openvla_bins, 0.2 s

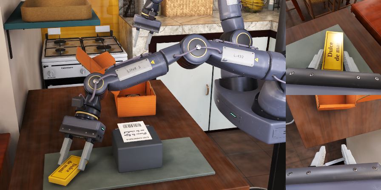R -10 -212 1511, -27 91 32, -95 -20 -24, 41. L -187 180 933, -24 91 -34, -94 -13 33, 49. Base. Camera 540, -1 -93 -37

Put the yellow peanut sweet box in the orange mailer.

128 128 128 128 128 128 94 130 105 119 128 128 128 107 128 128 128
